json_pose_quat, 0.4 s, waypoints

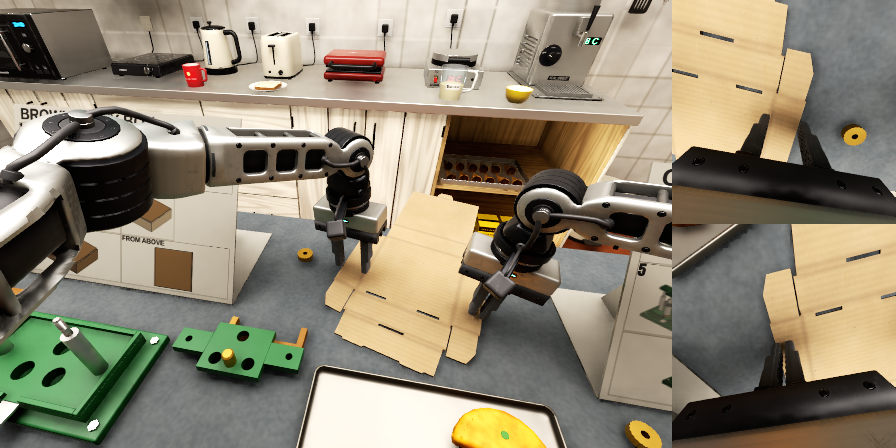R 453 -186 24, 4 9 -100, 36 93 10, 6. L 531 19 31, -3 -8 -100, 36 93 -8, 40. Base. Camera 126 8 426, 79 8 -61, 10 -99 0
{"right": {"position": [0.453, -0.186, 0.024], "rotation": [0.010, 0.183, 0.982, 0.048], "gripper": 0.006}, "left": {"position": [0.531, 0.019, 0.031], "rotation": [0.008, -0.182, -0.982, 0.041], "gripper": 0.040}, "base": [0.000, 0.000, 0.000]}

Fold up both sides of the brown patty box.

{"right": {"position": [0.454, -0.182, 0.008], "rotation": [0.010, 0.183, 0.982, 0.050], "gripper": 0.000}, "left": {"position": [0.526, 0.006, 0.015], "rotation": [0.010, -0.182, -0.982, 0.043], "gripper": 0.055}}
